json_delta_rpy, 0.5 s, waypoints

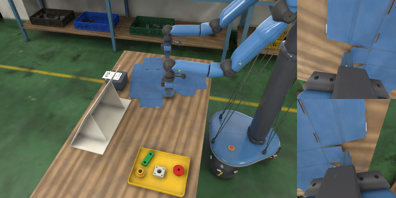R 629 -183 42, 0 0 -100, 11 -99 0, 0. L 580 216 41, 0 0 -100, 12 -99 0, 0. Base. Camera 491 1297 1027, 14 -71 -69, -99 -16 -4

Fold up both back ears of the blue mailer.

{"right": {"position": {"x": 0.3, "y": 1.0, "z": -26.6}, "rotation": {"roll": 14.3, "pitch": 1.6, "yaw": 0.8}}, "left": {"position": {"x": 0.6, "y": -2.8, "z": -25.5}, "rotation": {"roll": -14.7, "pitch": -1.6, "yaw": 0.2}}}
